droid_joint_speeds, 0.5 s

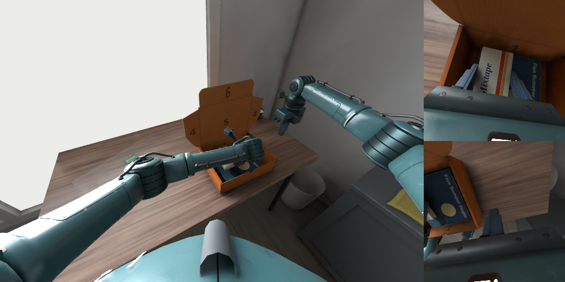R joints 80 28 -75 46 77 -89 -11, 629 -285 138, 3 1 -100, 47 -88 0, 0. L joints 61 -9 -81 63 18 -95 96, 552 -46 66, 56 32 -76, 47 -88 -3, 69. Torso joints 312. Base. Camera 113 2 547, 74 2 -67, 3 -100 0

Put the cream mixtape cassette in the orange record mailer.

[0.00, 0.00, 0.00, 0.00, 0.00, 0.00, 0.00, 1.00, -0.04, -0.03, -0.07, -0.11, 0.00, 0.11, 0.06, 0.42, 0.002, 0.000, 0.000, 0.000]
